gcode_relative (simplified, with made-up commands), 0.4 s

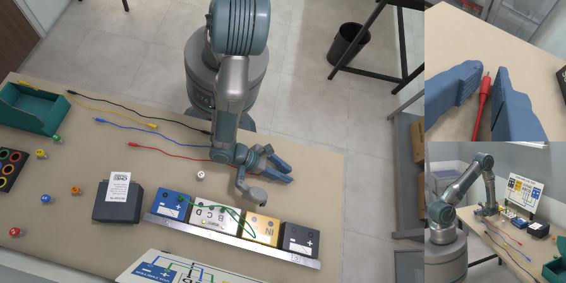R 369 399 28, -17 91 -39, 96 24 13, 17. Base. Camera 712 258 830, -39 -16 -91, -45 89 4

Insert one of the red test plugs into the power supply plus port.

G91 G1 X-0.1 Y-0.4 Z-9.6
